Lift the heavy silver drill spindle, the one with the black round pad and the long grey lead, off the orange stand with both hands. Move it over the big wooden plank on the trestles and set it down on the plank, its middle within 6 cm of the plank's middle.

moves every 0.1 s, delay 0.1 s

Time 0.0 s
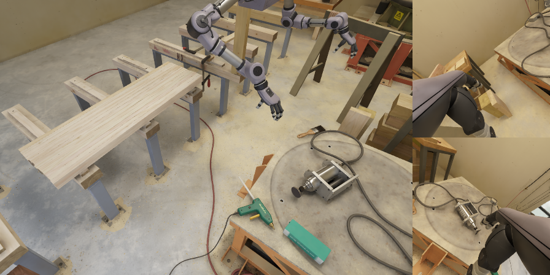C547 R579691472500600500580500441096t515488623i526605624m505606625r484606622l460602603e493603513 L736691621500600500420500560096t515512623i526395624m505394625r484394622l460398603e648655678

hold
R507497499500500499500 L501497495499500500500
R518492497500500498500 L502493487498500499500
R532487496500500497500 L504489479497500499500
R543483496500500496500 L505485472496500498500
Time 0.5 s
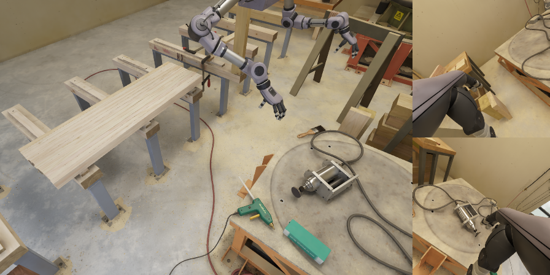C547 R584689471502600500580498440096t515488623i526605624m505606625r484606622l460602603e494607514 L736689618501600498420502560096t515512623i526395624m505394625r484394622l460398603e649655676

R547482497501499495500 L506483470496500498500
R549481497501499495500 L506483468496500498500
R550481497500499495500 L506483468496499498500
R551482499500500495500 L506483468495499498500
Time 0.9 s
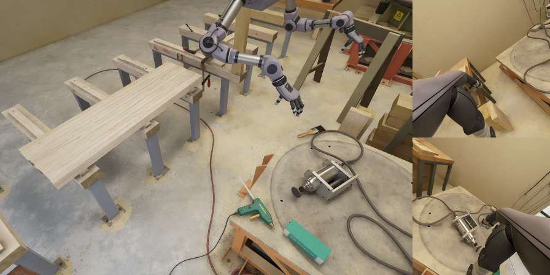C547 R604681469509600501581494441096t515488623i526605624m505606625r484606622l460602603e506630522 L739683605503600492420507559096t515512623i526395624m505394625r484394622l460398603e650657664

R549482500500500495500 L506483469495500498500
R549482501500500495500 L505483468496500498500
R549482501500500495500 L505483468496500498500
R549483502500499496500 L505483468495500498500
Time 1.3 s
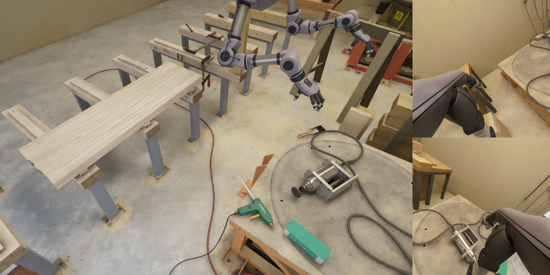C547 R625674469516599502580488441096t515488623i526605624m505606625r484606622l460602603e530649528 L741675591506599486419513558096t515512623i526395624m505394625r484394622l460398603e651657651

R548483502500499496500 L506483469495500498500
R549483503500500495500 L505484468496500499500
R549483504500500495500 L506483469496500498500
R549484505500500496500 L505483469495500498500
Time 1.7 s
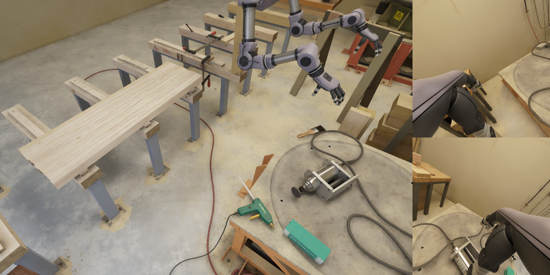C547 R646667470522597502580483442096t515488623i526605624m505606625r484606622l460602603e557655532 L743668578508598480420518557096t515512623i526395624m505394625r484394622l460398603e653654638

R549484506500500496500 L505483469495499498500
R548484506501500496500 L506484469496499498500
R548484506500499495500 L505484469496500498500
R548484507500500495500 L505483469496500498500
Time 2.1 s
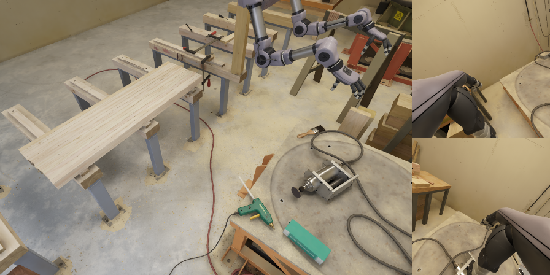C547 R667660473528596503579479442096t515488623i526605624m505606625r484606622l460602603e580653537 L746661565511596474420524555096t515512623i526395624m505394625r484394622l460398603e654650627

R548485508500500496500 L505483469495500498500
R548485509500500496500 L506484469495500498500
R549484509500500495500 L506484468495500498500
R548485510500500495500 L506483469496500498500
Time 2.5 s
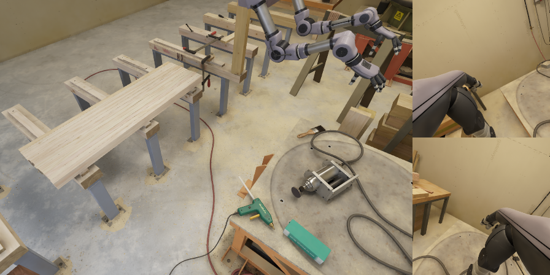C547 R688653476534594504578474443096t515488623i526605624m505606625r484606622l460602603e598646540 L748654551514594468421530553096t515512623i526395624m505394625r484394622l460398603e656645617

R546486509500499496500 L505484471496499498500
R542487509500500497500 L504485473496499498500
R534489508500500497500 L503489478497500498500
R525493507500500497500 L502491483497500499500
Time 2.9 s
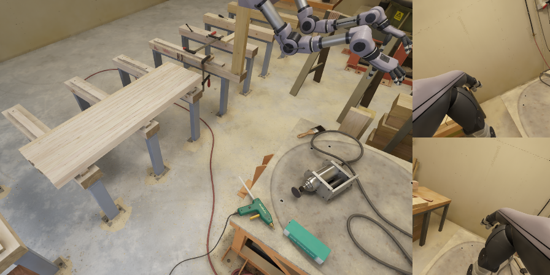C547 R707647479538592504577471443096t515488623i526605624m505606625r484606622l460602603e611637542 L750647539517591463421535551096t515512623i526395624m505394625r484394622l460398603e658639609

R515496504 L501495490498500499500
R507498501 L501498496
R501500500
L500500500
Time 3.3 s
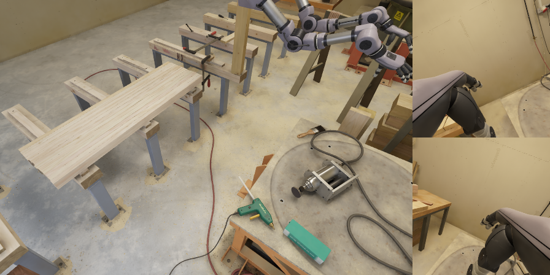C547 R713646481540591504576469443096t515488623i526605624m505606625r484606622l460602603e616633543 L751646535518590461422537550096t515512623i526395624m505394625r484394622l460398603e658637606

hold
B500499495
B500495483
B500489467
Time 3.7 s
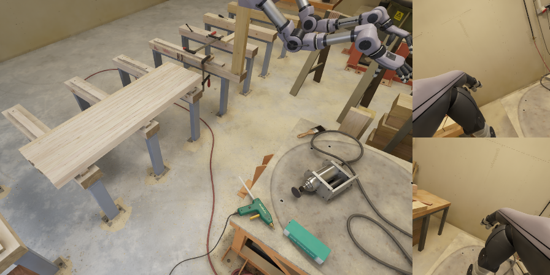C547 R711646480541591504576469442096t515488623i526605624m505606625r484606622l460602603e615633542 L750645534517590461422537551096t515512623i526395624m505394625r484394622l460398603e658637606

B500484452
B501480439
B502477432
B502476428
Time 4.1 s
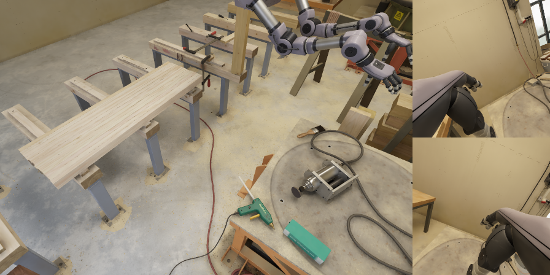C547 R686646456541591498566469432096t515488623i526605624m505606625r484606622l460602603e602633534 L732646504511590459430537562096t515512623i526395624m505394625r484394622l460398603e653637592

B502477429
B503479435
B503482446
B502486458
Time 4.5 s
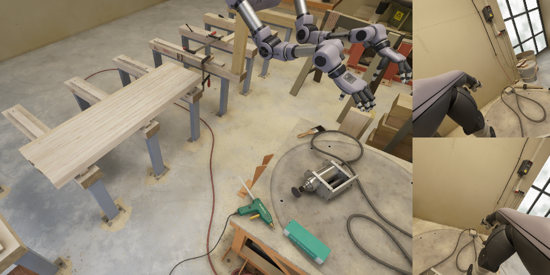C547 R647646431540591490552469420096t515488623i526605624m505606625r484606622l460602603e580633523 L701646468503590457444537574096t515512623i526395624m505394625r484394622l460398603e641636569

B500494474
hold
hold
hold
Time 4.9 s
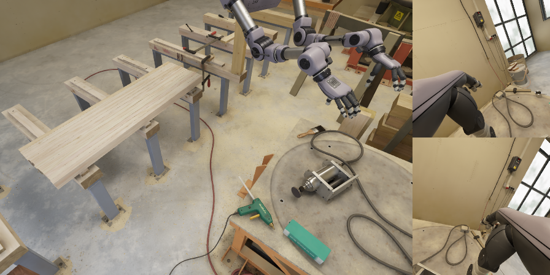C547 R633646425539591488546469417096t515488623i526605624m505606625r484606622l460602603e570633520 L691646459500590457449537578096t515512623i526395624m505394625r484394622l460398603e635637561

hold
hold
hold
hold
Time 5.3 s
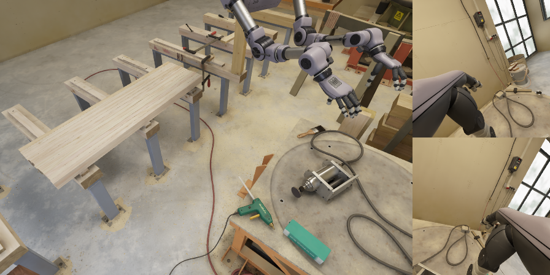C547 R634646425539591488547469417096t515488623i526605624m505606625r484606622l460602603e571633521 L691646459500590457449537577096t515512623i526395624m505394625r484394622l460398603e635637562

R500501500 L500501500
R500504500e500504500 L500504500e500504500
R500508500e500509500 L500508500e500508500
R500512500e500513500 L500512500e500513500
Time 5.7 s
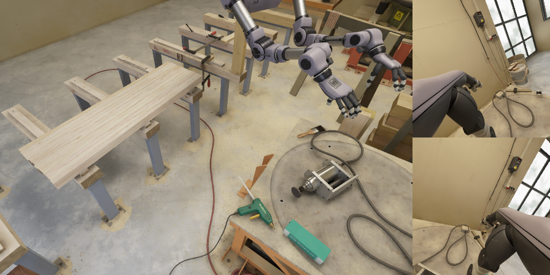C547 R634647425539591487547469417096t515488623i526605624m505606625r484606622l460602603e570634521 L691647459500590457449537577096t515512623i526395624m505394625r484394622l460398603e635637562

R500515500e500516500 L500515500e500516500
R500519500e500520500 L500519500e500520500
R500523500e500522500 L500523500e500522500
R500526500e499523501 L500526500e500523501
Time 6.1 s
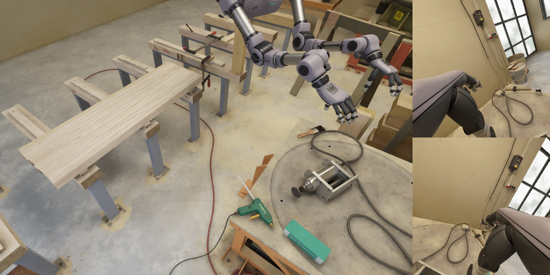C547 R634654425539591487547469417096t515488623i526605624m505606625r484606622l460602603e570640521 L691654459500590457449537577096t515512623i526395624m505394625r484394622l460398603e635644561

R500527500e499523501 L500527500e500523502
R500526500e499523501 L500526500e500523501
R500523500e500522500 L500523500e500522500
R500520500e500521500 L500520500e500521500
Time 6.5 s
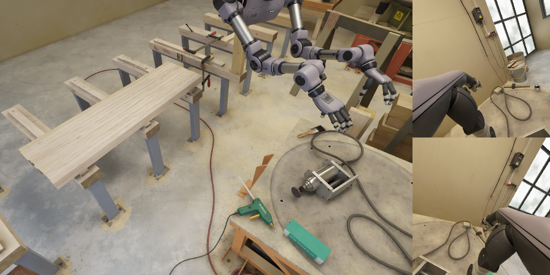C547 R634665425539591488547469417096t515488623i526605624m505606625r484606622l460602603e570650521 L691665459500590457449537578096t515512623i526395624m505394625r484394622l460398603e635653562

R500521500e500522500 L500521500e500522500
R500522500e500522500 L500522500e500522500
R500523500e500523500 L500523500e500522500
R500521500e500522500 L500521500e500522500
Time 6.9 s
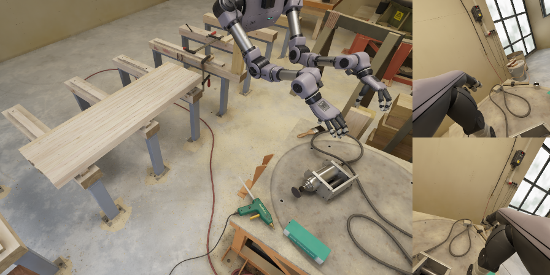C547 R634674425539591488547469417096t515488623i526605624m505606625r484606622l460602603e570659521 L691674459500590457449537577096t515512623i526395624m505394625r484394622l460398603e635662562

R500522500e500522500 L500521500e500522500
R500521500e500522500 L500521500e500521500
R500521500e500521500 L500521500e500521500
R500522500e500522500 L500522500e500521500
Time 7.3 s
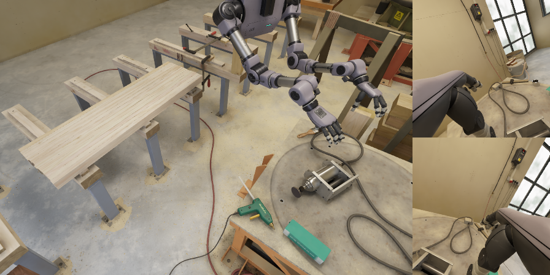C547 R634683425539591487547469417096t515488623i526605624m505606625r484606622l460602603e570668521 L691683459500590457449537577096t515512623i526395624m505394625r484394622l460398603e635672562

R500522500e500522500 L500521500e500521500
R500521500e500521500 L500521500e500521500
R500519500e500521500 L500520500e500521500
R500521500e500521500 L500521500e500521500
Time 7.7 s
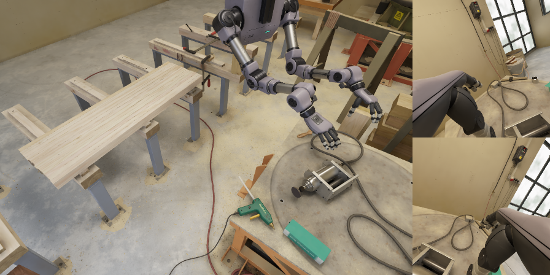C547 R634692425539591488547469417096t515488623i526605624m505606625r484606622l460602603e570677521 L691692459500590457449537577096t515512623i526395624m505394625r484394622l460398603e635681562

R500521500e500522500 L500521500e500521500
R500522500e500522500 L500522500e500521500
R500521500e500522500 L500521500e500522500
R500521500e500522500 L500521500e500522500
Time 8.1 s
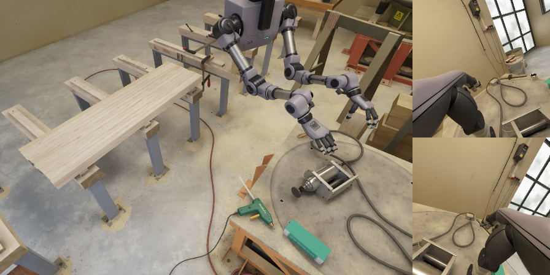C547 R634701425539591487547469417096t515488623i526605624m505606625r484606622l460602603e570686521 L691701459500590457449537577096t515512623i526395624m505394625r484394622l460398603e635690562

R500521500e500522500 L500521500e500522500
R500524500e500523500 L500524500e500523500
R500523500e500522500 L500522500e500522500
R500522500e500522500 L500522500e500522500
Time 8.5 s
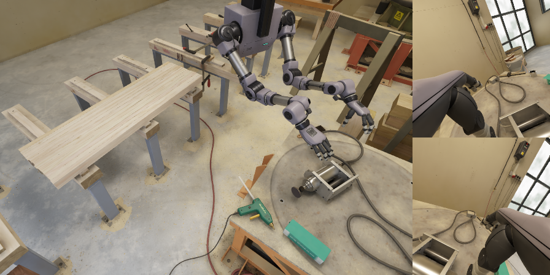C547 R634711425539591487547469417096t515488623i526605624m505606625r484606622l460602603e570696521 L691710459500590457449537577096t515512623i526395624m505394625r484394622l460398603e635699562

R500521500e500522500 L500521500e500522500
R500522500e500522500 L500523500e500522500
R500522500e500522500 L500523500e500522500
R500522500e500522500 L500522500e500522500
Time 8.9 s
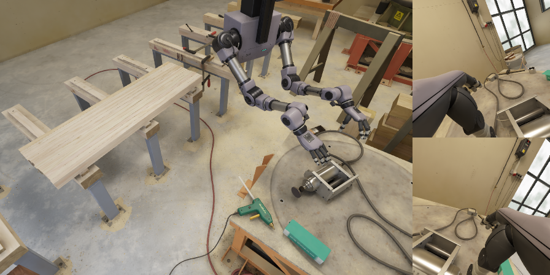C547 R634720425539591487547469417096t515488623i526605624m505606625r484606622l460602603e570705521 L691720459500590457449537577096t515512623i526395624m505394625r484394622l460398603e635708562

R500521500e500522500 L500521500e500522500
R500519500e500521500 L500518500e500521500
R500516500e501520499 L500516500e500520499
R500512500e501516499 L500512500e500516499
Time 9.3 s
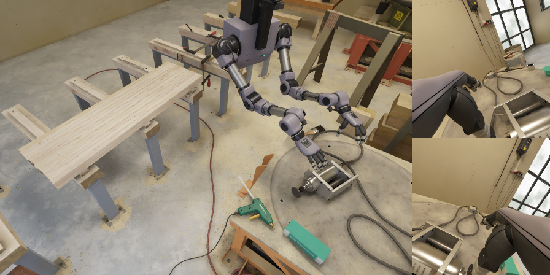C547 R634728425539591488547469417096t515488623i526605624m505606625r484606622l460602603e570714521 L691728459500590457449537577096t515512623i526395624m505394625r484394622l460398603e635717562

R500508500e500510500 L500509500e500510499
R500504500e500504500 L500504500e500504500
hold
hold
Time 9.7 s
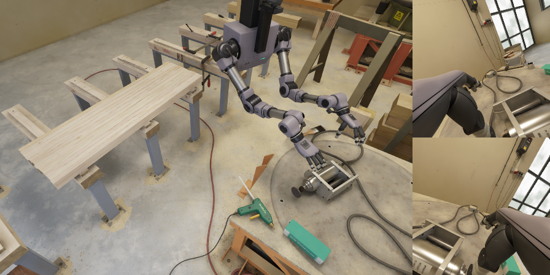C547 R634731425539591487547469417096t515488623i526605624m505606625r484606622l460602603e571719520 L691731459500590457449537577096t515512623i526395624m505394625r484394622l460398603e635722561

hold
R500502500 L500502500
R500506500e500505500 L500505500e500505500
R500512500e500513500 L500512500e500513500
R500520500e500520500 L500520500e500520500
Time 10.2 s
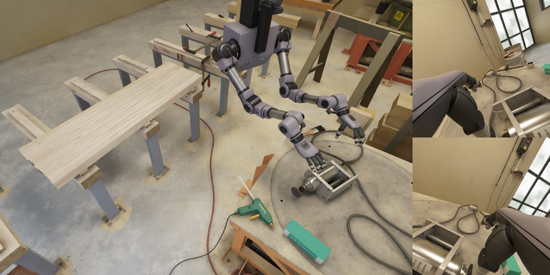C547 R634733425539591487547469417096t515488623i526605624m505606625r484606622l460602603e570719521 L691732459500590457449537577096t515512623i526395624m505394625r484394622l460398603e635723562

R500526500e499523500 L500526500e500523501
R500527500e499523501 L500527500e500523501
R500525500e499522501 L500525501e500522501
R500521500e500521500 L500521500e500521501
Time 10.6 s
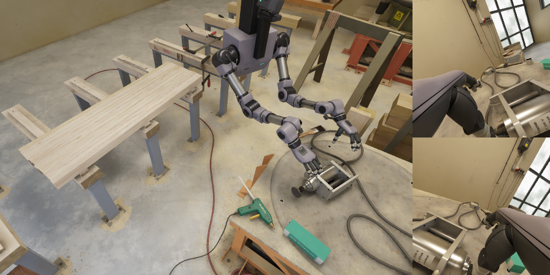C547 R634743425539591487547469417096t515488623i526605624m505606625r484606622l460602603e570728521 L691743459500590457449537577096t515512623i526395624m505394625r484394622l460398603e635732562

R500521500e500522500 L500521500e500522500
R500520500e500522500 L500520500e500521500
R500522500e500522500 L500522500e500522500
R500519500e500521500 L500519500e500521499
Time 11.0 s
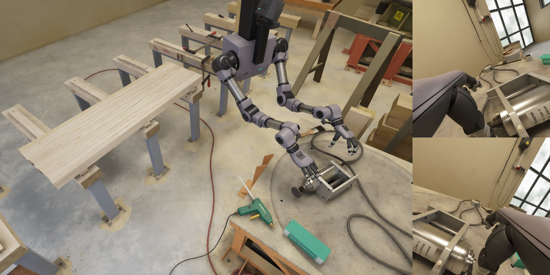C547 R634752425539591487547469417096t515488623i526605624m505606625r484606622l460602603e570737521 L691752459500590457449537577096t515512623i526395624m505394625r484394622l460398603e635741562

R500513500e501518499 L500513500e500517498
hold
hold
hold
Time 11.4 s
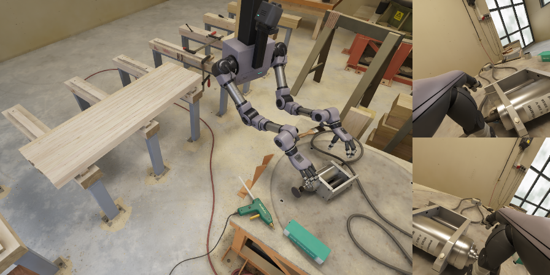C547 R634756425539591487547469417096t515488623i526605624m505606625r484606622l460602603e571744520 L691756459500590457449537577096t515512623i526395624m505394625r484394622l460398603e635748561

hold
hold
R503512495 L502512492501500501500
R508523490500499499500 L505523484502500502500
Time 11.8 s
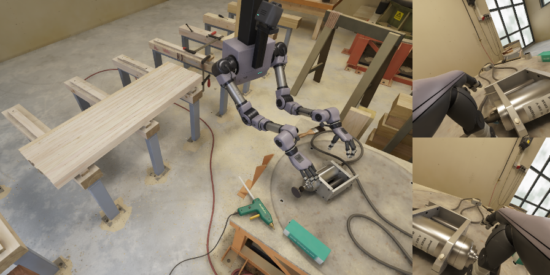C547 R634756425539591487547469417096t515488623i526605624m505606625r484606622l460602603e571744520 L691756459500590457449537577096t515512623i526395624m505394625r484394622l460398603e635747561

R512529490 L504529481
R514529493 L501529484
R514530498 L499529487500500500500
R513528499t500502501i500499501m500498500r500498500l500499501 L498529489t500499501i500501501m500502500r500502500l500501501
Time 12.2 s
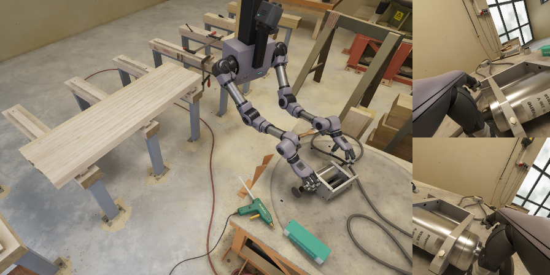C547 R639768421539591488547469418096t515488623i526605624m505606625r484606622l460602603e571742518 L692768451498591459448534578096t515512623i526395624m505394625r484394622l460398603e638744559

R513525499t500505501i500495501m500495500r500495500l501496502 L497526488t500495501i500505501m500505500r500505500l501504502
R512522498t500508501i499492501m500492500r501492500l501494503 L497521488t500492501i499508501m500508500r501508500l501506503
R510518498t500510501i499491500m500490500r501490500l502493503 L497517489t500490501i499509500m500510500r501510500l502507503
R508513499t500510500i500499499m500489500r501490500l501494503 L498513492t500490500m500511500r501511500l501506503
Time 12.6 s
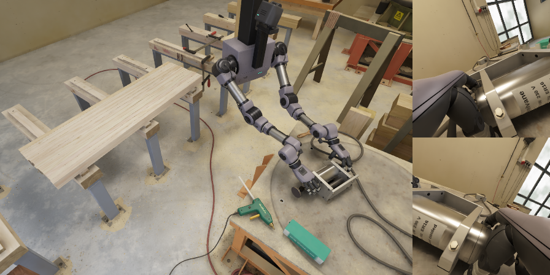C547 R644778420540591488547468418089t515495624i525597627m505600625r484600622l461597606e573738516 L691778447498591459448534578089t515506624i525403627m505400625r484400622l461403606e639740556

R505510501t500511500i501507498m500489500r501489500l501494502 L497511496t500489500i501492498m500511500r501511500l501506502
R503506501t500499500m500489500r501489500l501494502 L498506498t500502500m500511500r501511500l501507502
R502503500m500489500r501489500l502492502 Lm500511500r501511500l502508502
Rt500509500i500494501m500500499r500502500l500499501 Lt500491500i500506501m500499500r500498500l500501501
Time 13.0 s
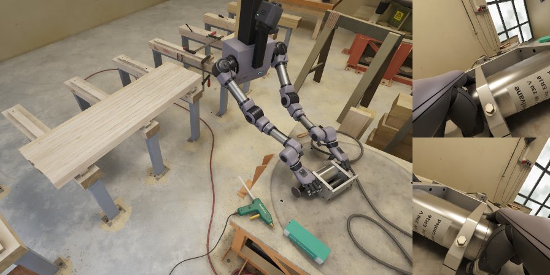C547 R646782420540591488547468418079t515502625i526604625m505587625r486586622l463589609e574735515 L690782445498591459448534578079t515499624i526397625m505414625r486414622l463411609e640738554

Rt501529498i499484503m500498499 L500501500t501470498i499515502m500501499
Rt502544493i498477503m500494499 Lt502455493i498522502m500505499
Rt502541492i499479502m500488499l500501500 Lt503456491i498523501m500508498
Rt503539491i498475500m500483497 Lt503458490i498523500m500511499r500502500l501503500
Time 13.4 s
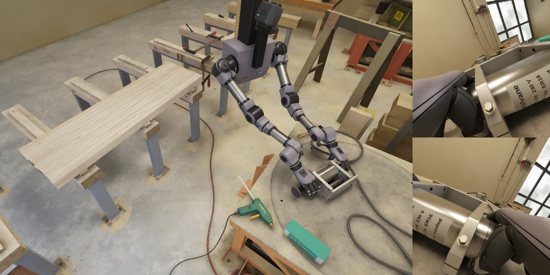C547 R646782421540591488547469417067t515510624i525597626m505587625r485589622l463589609e575735515 L690783445498591459448534578065t515490624i525406626m505415625r485411622l463411609e640738554

Ri498476500r500497500l501497500 Lt503458489i498522499m500512498r500504500l501505500
Rm500484497 Lt503458489i498522499m500513498r500505500l501505500
Ri499481501 Lt503457488i498522499m500514498r500505500l501503499
Lt503456488i498522499m500515498r500504500l499497499
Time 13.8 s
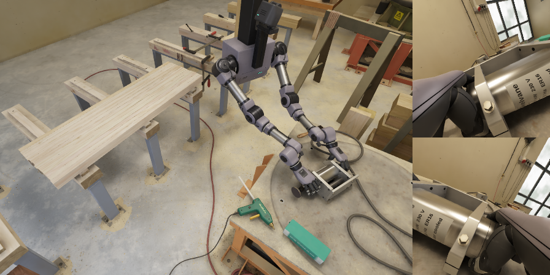C547 R646783421539591488547469417063t515511624i525593625m505586625r486587622l464584611e575735515 L690783446499591460448534578061t515489624i525409625m505415625r486415622l465417611e640738554

R501497497
R501496496 Lt503457488m500516497r500503500l499498500
R502495495 Lt503459489m500515498
Lt503460490i498521500
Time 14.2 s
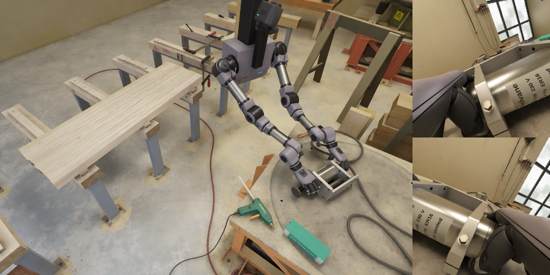C547 R646783421539591488547469417063t515511624i525593626m505586625r486586622l464583611e575734514 L690783446499592460447534578060t515488624i525409625m505416625r486419622l464415610e640738554

Lt503462491i498520500m500514498l500499500
Lt503463491
Lt502464492i499519500
R504495497 L499497495l500499500
R507495499 L496497493
R510495501 L493496492t502465492i499518500
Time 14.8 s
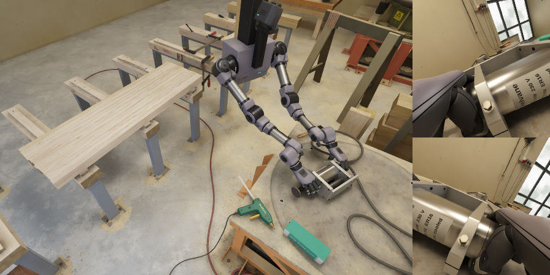C547 R646783421539591488547469417063t514511624i525593626m505586625r486586622l464583611e575734514 L690783446499592460447534578061t515488624i525409625m505416626r486420622l464414610e640737554

R513494502 L491496490
R513492502 L491493490
R512488502t506540490i499481501m500489498 L491490490
R512484501 L491485490
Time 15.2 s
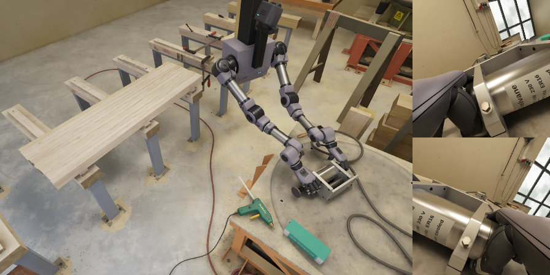C547 R647783421539591488546470416063t511511623i525593626m505586625r486586622l464583611e575734514 L689783446499592460446533577061t513488624i525409625m505415626r486420622l464414610e639737553

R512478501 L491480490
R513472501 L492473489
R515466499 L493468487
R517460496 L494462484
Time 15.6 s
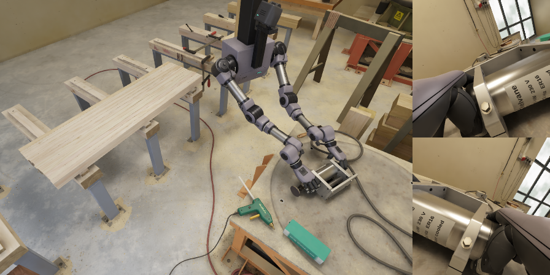C547 R646781423538592489545472416064t510510623i525592626m505586626r486586622l464583611e575735515 L688781447498592462445531578061t513489624i525409625m505415626r486420622l464414610e638738554

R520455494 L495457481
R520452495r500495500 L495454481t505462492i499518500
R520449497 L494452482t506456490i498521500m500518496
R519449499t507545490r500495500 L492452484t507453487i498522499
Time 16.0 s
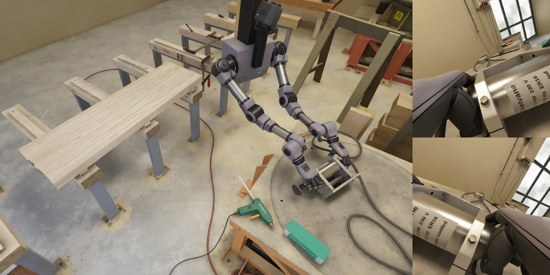C547 R646771422537592489544472415070t511506624i525591626m505591626r485589622l464583611e576734516 L688771447499593462445531577066t511492624i524410625m505412627r486420622l464414610e637737553

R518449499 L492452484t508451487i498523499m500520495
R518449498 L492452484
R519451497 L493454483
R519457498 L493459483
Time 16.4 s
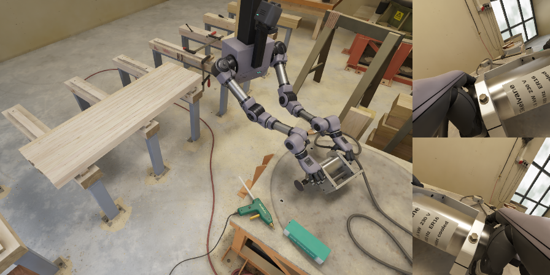C547 R646760423536593489544472415071t510505624i524591626m505591626r485589622l464583611e578733516 L688760447499593462444531577067t510493624i524410625m505412627r486420622l464414610e637736552

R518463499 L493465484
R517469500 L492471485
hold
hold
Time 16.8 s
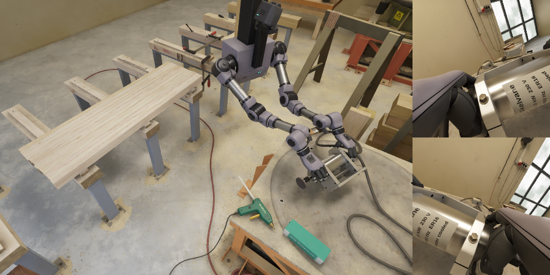C547 R646755422536593489544472415071t510505624i524591626m505591626r485589622l464584611e579731515 L688755446499593462444531577067t510493624i524410625m505412627r486420622l464414610e637734551

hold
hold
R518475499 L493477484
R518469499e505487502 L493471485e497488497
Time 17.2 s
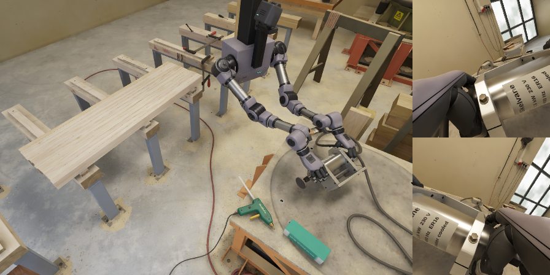C547 R646755422536593489544472415071t510505624i524591626m505591626r485589622l464584611e579731515 L688755446499593462444531577067t510493624i524410625m505412627r486420622l464414610e637734551

R518461499e504479502 L492462485e497479497
R518453499e505473502 L493455484e497474497
R518449498e505473501 L493451483e497473496
R518451498e505474501 L493453484e497474496
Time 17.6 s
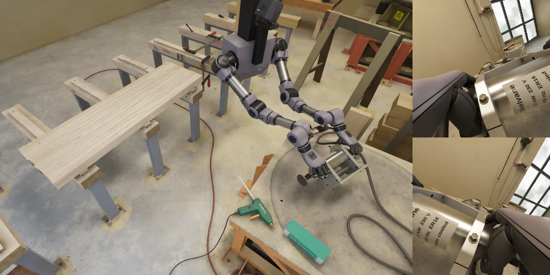C547 R646747423536593489544473415071t510505624i524591626m505591626r485589622l464584610e579726515 L688747447499593462444531577067t510493624i524410625m505412627r486420622l464414610e637728551

R518455499e505475501 L493456485e497475497
R518459500e504476502 L492460486e497476497
R517458501e504476502 L492460486e497476497
R517459500e504477502 L492461485e497477497
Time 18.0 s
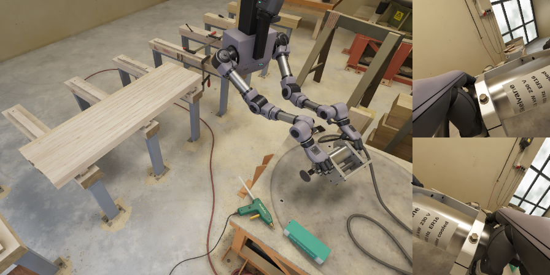C547 R647737422536593489544472415071t510505624i524591626m505591626r485589622l464584610e579716515 L688737446499593462444531577067t510493624i524410625m505412627r486420622l464414610e637719550

R518459499e504476502 L492460485e497476497
R518457499e504475502 L492458484e497475497
R518456500e504475502 L493457485e497475497
R518456500e504475502 L492458485e497475497
